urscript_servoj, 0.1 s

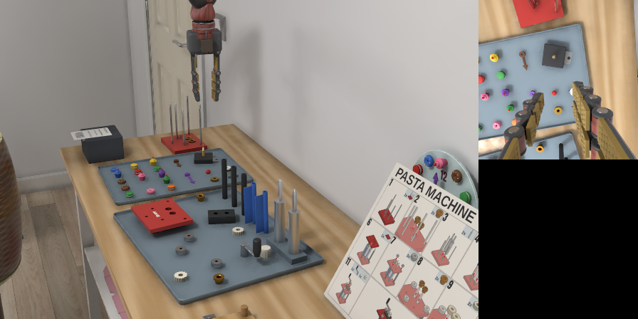R joints 2 38 20 63 0 58 110, 763 -27 225, 1 0 -100, 92 -38 1, 37. Torso joints 311. Base. Camera -210 -1566 745, 54 76 -37, 81 -58 -1
servoj([0.0394, 0.6582, 0.3480, 1.1036, 0.0028, 1.0198, 1.9220])
rq_move(183)
set_torso([0.311])
set_base([0.000, 0.000, 0.0000])

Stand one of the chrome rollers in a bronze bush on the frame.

servoj([0.1138, 0.6258, 0.3607, 1.1369, -0.0059, 1.0092, 1.8344])
set_base([0.000, 0.000, -0.0001])
